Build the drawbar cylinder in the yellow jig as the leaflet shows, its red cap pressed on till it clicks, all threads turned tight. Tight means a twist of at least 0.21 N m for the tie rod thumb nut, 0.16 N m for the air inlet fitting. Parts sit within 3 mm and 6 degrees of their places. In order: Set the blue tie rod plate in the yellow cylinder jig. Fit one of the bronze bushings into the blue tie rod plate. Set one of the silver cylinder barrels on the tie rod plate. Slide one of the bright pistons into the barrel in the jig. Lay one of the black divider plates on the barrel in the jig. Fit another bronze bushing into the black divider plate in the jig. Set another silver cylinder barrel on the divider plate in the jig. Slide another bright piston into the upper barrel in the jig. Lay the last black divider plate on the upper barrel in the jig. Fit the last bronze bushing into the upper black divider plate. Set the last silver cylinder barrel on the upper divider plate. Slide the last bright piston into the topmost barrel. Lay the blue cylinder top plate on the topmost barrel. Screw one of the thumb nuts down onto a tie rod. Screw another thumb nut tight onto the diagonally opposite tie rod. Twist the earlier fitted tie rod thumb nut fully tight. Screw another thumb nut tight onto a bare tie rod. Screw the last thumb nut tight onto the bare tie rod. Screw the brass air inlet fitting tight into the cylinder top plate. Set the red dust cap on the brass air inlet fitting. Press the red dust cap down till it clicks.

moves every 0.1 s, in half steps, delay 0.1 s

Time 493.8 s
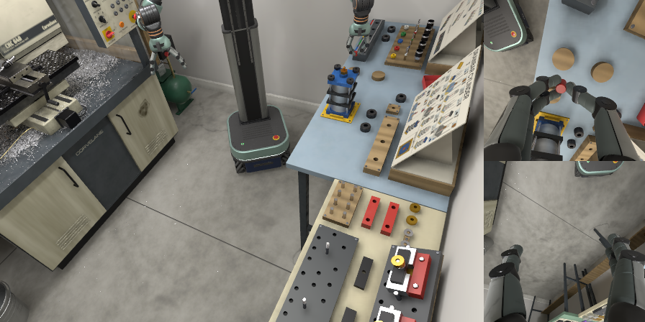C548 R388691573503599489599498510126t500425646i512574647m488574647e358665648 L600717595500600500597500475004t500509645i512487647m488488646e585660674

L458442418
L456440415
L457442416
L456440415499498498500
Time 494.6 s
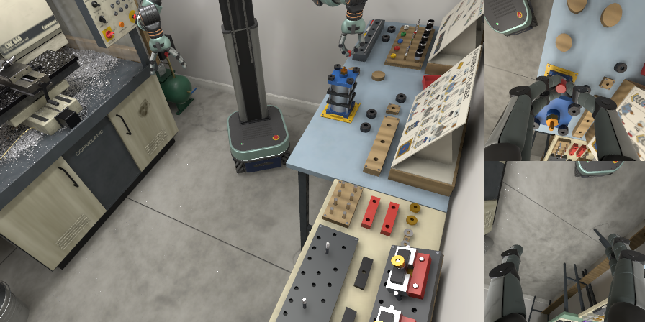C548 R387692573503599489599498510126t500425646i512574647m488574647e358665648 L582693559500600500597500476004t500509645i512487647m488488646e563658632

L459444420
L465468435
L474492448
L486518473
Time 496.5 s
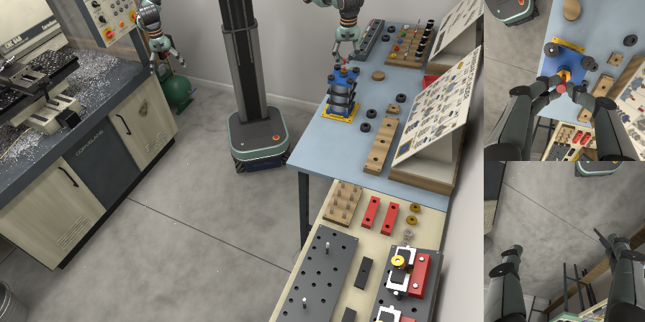C548 R387692573503599489599498510126t500425646i512574647m488574647e358665648 L574690542500600500597500476004t500509645i512487647m488489645e553647617

hold
hold
L504508502503500501500
L507518500507500503500
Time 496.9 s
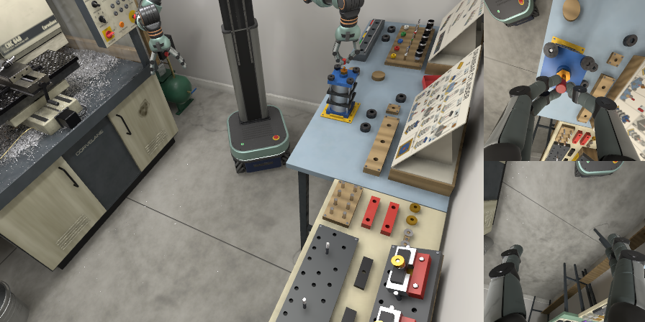C548 R387691573503599489599498510126t500425646i512574647m488574647e358665648 L575692542500600501597501476004t500509645i512487647m488488646e553647617

L504520500
L501516502
L500516504
L500516504
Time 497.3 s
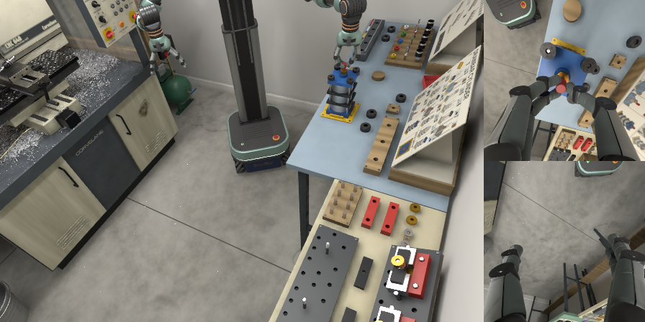C548 R387692573503599489599498510126t500425646i512574647m488574647e358665648 L575695541499600503597502476004t500509645i512487647m488488646e553645616

L500514504
L502512503
L502508503
hold
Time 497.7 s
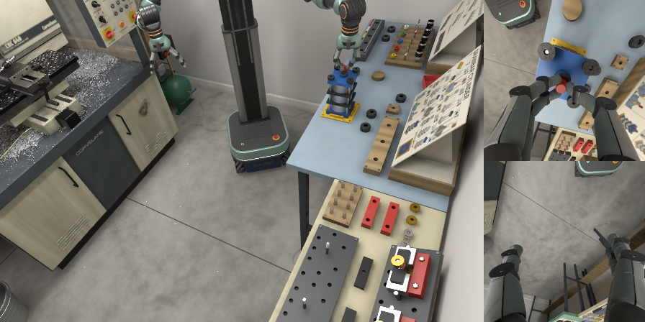C548 R387692573503599489599498510126t500425646i512574647m488574647e358665648 L575698541499600503597502476004t500509645i512487646m488488646e553646616

Li500508497m500506497
Lt500492497i500509497m500507497
Lt500493498i500507498m500506498
Lt500498499i500502499m500502500
Lt500501500i500499500m500499501
Lt500502500i500498500m500498500
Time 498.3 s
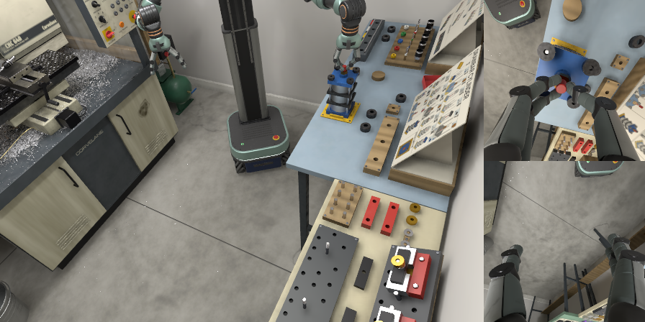C548 R387692573504599489599498510126t500425646i512574647m488574647e358665648 L575698541499600503597502476005t500510646i512487647m488488646e553646616

Lt500503500i500497500m500496500
Lt500504500i500496500m500496500
hold
L499496503t500503500i500499500m500499500
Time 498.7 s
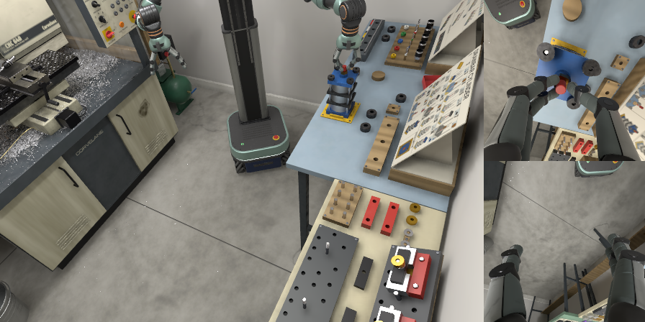C548 R388692573503599489599498510126t500425646i512574647m488574647e358665648 L575699541499600503597502476014t500514646i512483647m488484646e553646616

L499494503t500503500i500501500m500501500
L499484503499500498500m500501500
L498472504496500498500
L494470506495500499500
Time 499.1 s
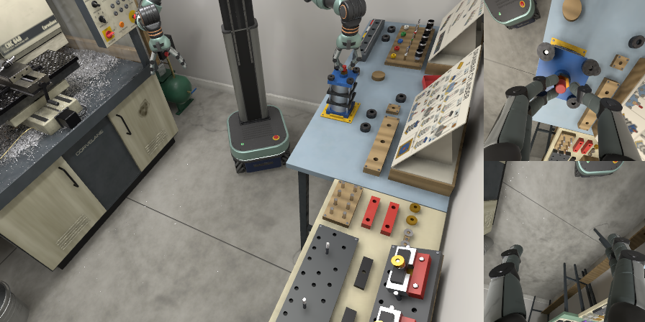C548 R387692573503599489599498510126t500425646i512574647m488574647e358665648 L575696541500600502597500476016t500517646i512484647m488484646e553647617

L493476509
L495486508
hold
Lm500499500
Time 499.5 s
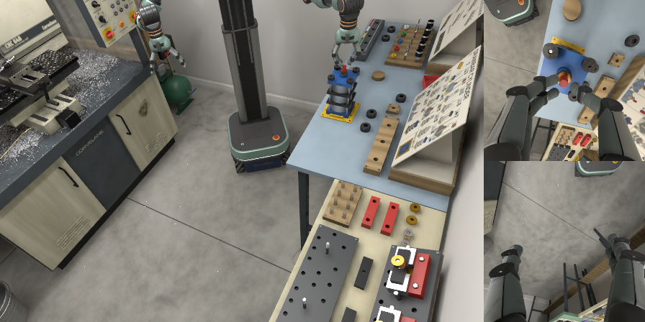C548 R387692573503599489599498510126t500425646i512574647m488574647e358665648 L574693542500600500597500476016t500517646i512484647m488485646e553648618

hold
Lt500495500i500504500m500504500
Lt500494500i500505500
Lt500494500i500505500m500505500
Lt500494500i500505500m500505500
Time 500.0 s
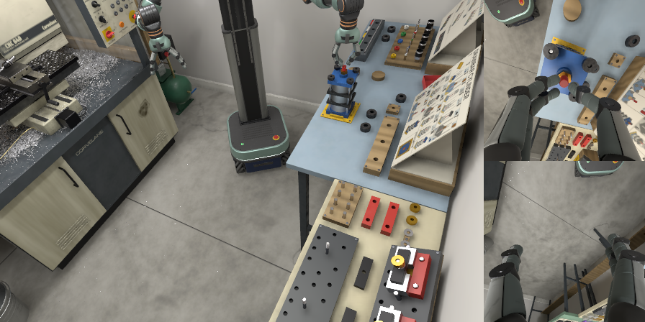C548 R387691573503599489599498510126t500425646i512574647m488574647e358665648 L574693542500600500597500476007t500512646i512488647m488488646e553648618

Lt500494500i500505500m500505500
Lt500495500i500505500m500505500
Li500505500m500505500
L501506502t500495498i500504499m500503499
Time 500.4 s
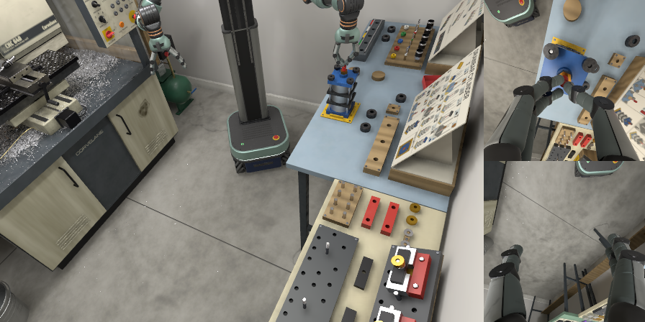C548 R387692573503599489599498510126t500425646i512574647m488574647e358665648 L574693542500600500597500476000t500506646i512493647m488493647e553648618

L501516502t500486493i500511495m500511495
L499524503t500479488i500516492m500516492
L499530505t500478487i500516492m500516492
L498538504t500483491i500512495m500510495
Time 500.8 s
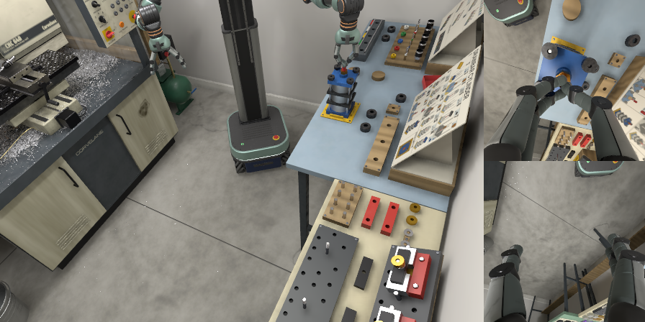C548 R387691574504599489599498511126t500425646i512574647m488574647e358665648 L575694542501600499597499477000t500502644i512498645m488498645e553648618

L494544506t500485492i500510495
Lt500484492
L491542505504500502500t500484491i500511494m500510495
Lt500483491m500511495
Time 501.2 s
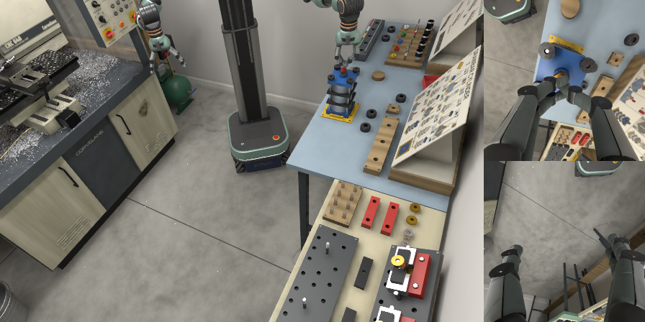C548 R387691574504599488599498511126t500425646i512574647m488574647e359665648 L575695542502600498597498477000t500502643i512498645m488498644e553648618

Lt500482490i500512494
L491542505m500512494
L491548505t500481490i500513494m500513494
L491554505t500481489i500514493m500513493
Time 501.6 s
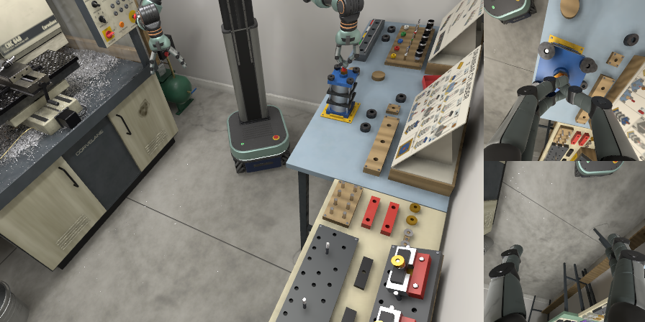C548 R387691574504599488599498511126t500425646i512574647m488574647e359665648 L575695542502600498597498477000t500501643i512498644m488498644e553648618

Lt500480489m500514493
L491552505t500480488i500515492
L490532506t500479488m500515492
L490508506t500479487i500516492
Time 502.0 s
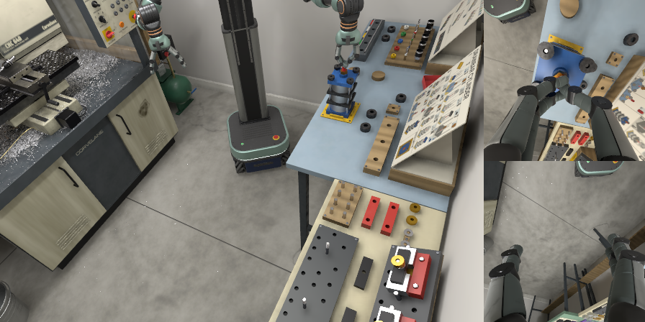C548 R387691574504599489599498510126t500425646i512574647m488574647e358665648 L575695542502600498597498477000t500501643i512498644m488499644e553648618

L490492506t500478486i500516491m500516491
L490480506t500477485i500517491
L490478506t500476484i500517490m500517490
Lt500478485m500516491
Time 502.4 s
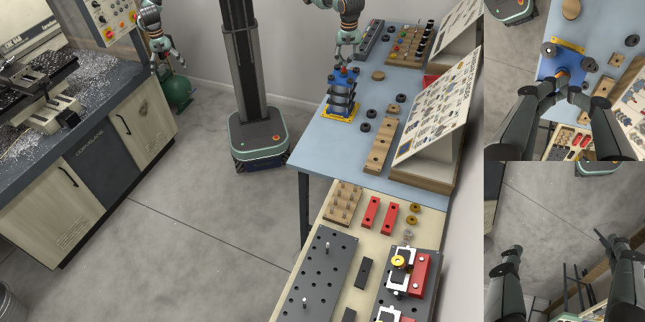C548 R388691573503599489599498510126t500425646i512574647m488574647e358665648 L574692541500600500597500476000t500500643i512499644m488499644e553648618

L499494505t500478485m500517491
Lt500477484i500518489m500517490
Li500518490m500517490
L503492501t500489492i500508495m500508495
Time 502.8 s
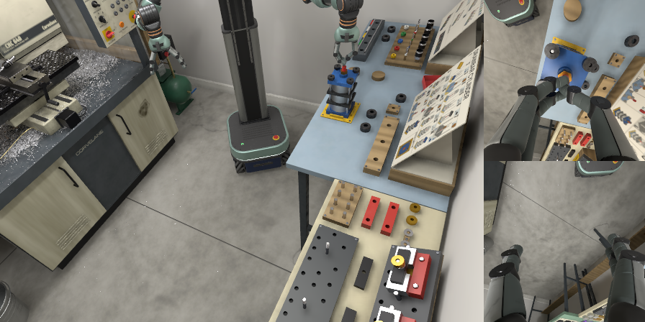C548 R387691573503599489599498510126t500425646i512574647m488574647e358665648 L574692542500600500597500477000t500500643i512499644m488499644e553648618

L499484503t500512500i500488501m500488501
L499480505t500524502i500479502m500475502
L499480505t500526503i500478503m500474503
Lt500520502i500481502m500482502
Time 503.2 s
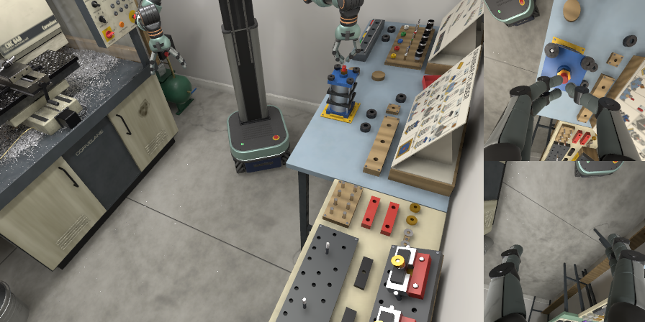C548 R387691574503599489599498510126t500425646i512574647m488574647e358665648 L574688542500600500597500477029t500523645i512479647m488476647e553647617

hold
L501500502i500495500m500498500
hold
Lt500499501
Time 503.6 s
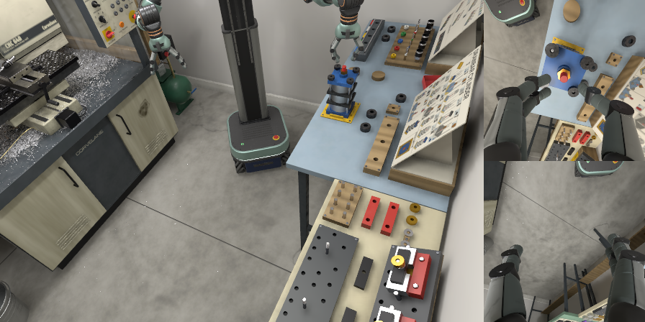C548 R388691573503599489599498510126t500425646i512574647m488574647e358665648 L574688542500600500597500477041t500530645i512472647m488472647e553647617

hold
hold
hold
hold
L497496518492500498500t500508500i500493500m500493500
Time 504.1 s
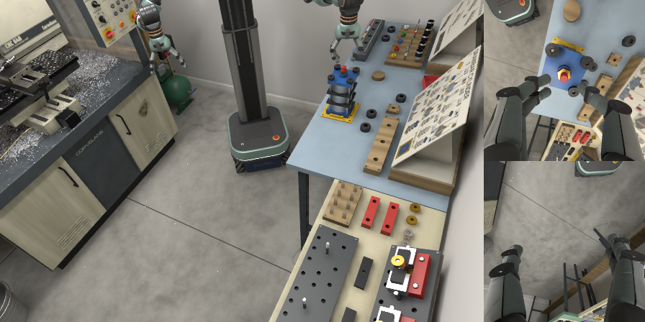C548 R387691573503599489599498510126t500425646i512574647m488574647e358665648 L574688542500600499597500477040t500529646i512471647m488471647e553647617

L492492537482500497500t500515500i500485500m500485500
L487488559479500496500
L485484572479500496500
L482482579480500498500
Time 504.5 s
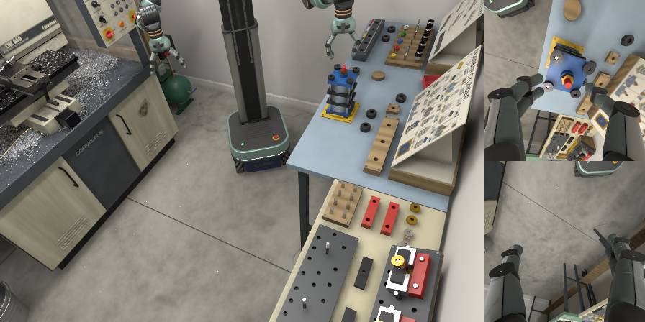C548 R387691573503599489599498510126t500425646i512574647m488574647e358665648 L571686552503599486597494477067t500543646i512458647m488458647e557662632

L480480587477500497500
L476482589480500498500
L480486572490500499500
L487488548496500500500
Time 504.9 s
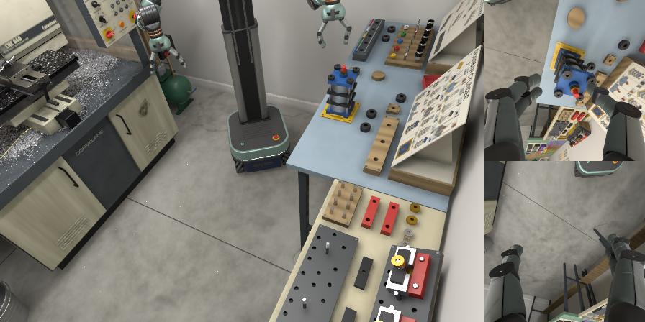C548 R388691574503599489599498510126t500425646i512574647m488574647e358665648 L567683569505596473597488478069t500543646i512457647m488457647e565670651

L493494520
L499498505
hold
hold
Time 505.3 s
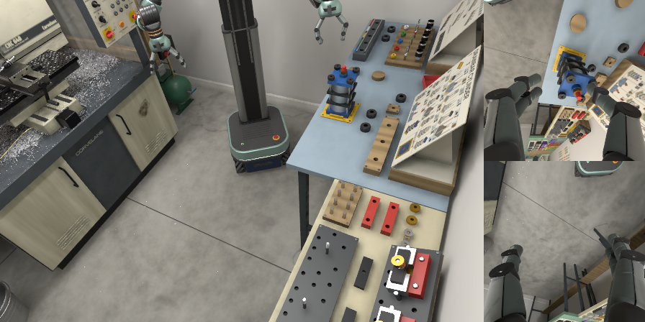C548 R387692573503599489599498510126t500425646i512574647m488574647e358665648 L566682571505596472597489478069t500543646i512457647m488457647e566670654

hold
hold
hold
hold
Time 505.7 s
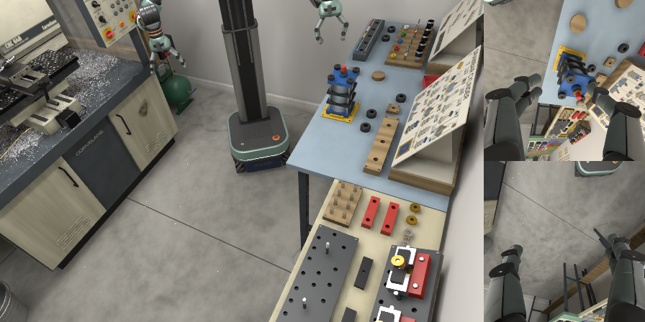C548 R387691574503599489599498510126t500425646i512574647m488574647e358665648 L566682571505596472597489478069t500543646i512457647m488457647e566670654

hold
hold
hold
hold
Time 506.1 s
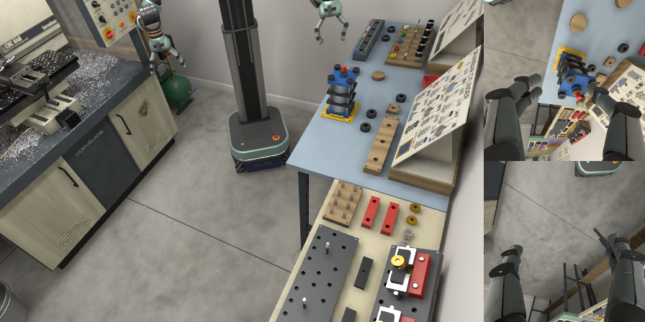C548 R387692573503599489599498510126t500425646i512574647m488574647e358665648 L566682571505596472597489478069t500543646i512457647m488457647e566670654

hold
hold
hold
hold
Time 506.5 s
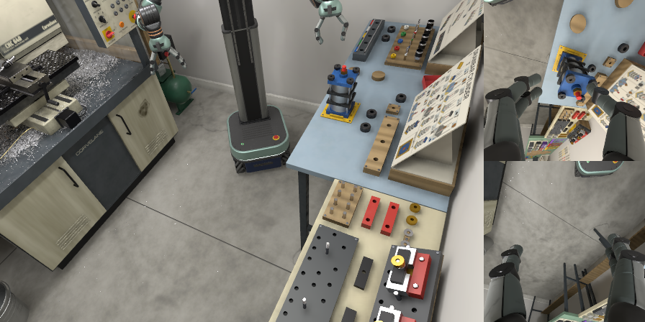C548 R387691573503599489599498510126t500425646i512574647m488574647e358665648 L566682571505596472597489478069t500543646i512457647m488457647e566670654

done
